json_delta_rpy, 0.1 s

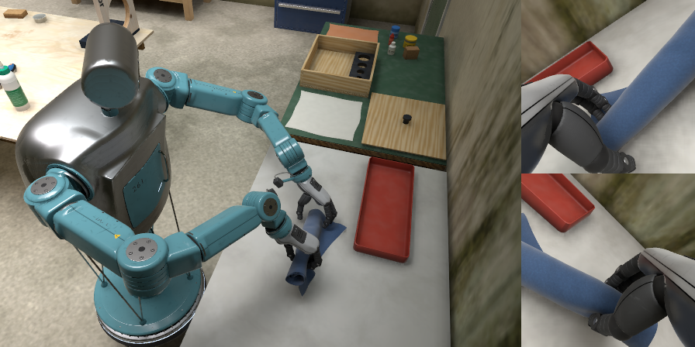R 647 -80 81, 0 0 -100, 100 0 0, 23, tips 15 26 124, 21 64 125, 4 65 125. L 640 104 19, -1 -24 -97, -100 3 0, 62, tips 15 -8 125, 22 -85 125, 4 -85 125. Base. Camera 723 -630 962, -23 66 -72, 95 32 0

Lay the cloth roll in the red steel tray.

{"right": {"grip": 0.09}, "left": {"grip": 0.58, "thumb": {"thumb_x": -0.1, "thumb_y": -4.0, "thumb_z": 0.0}, "index": {"index_x": 0.0, "index_y": 6.2, "index_z": 0.0}, "middle": {"middle_x": 0.0, "middle_y": 6.2, "middle_z": 0.0}}}
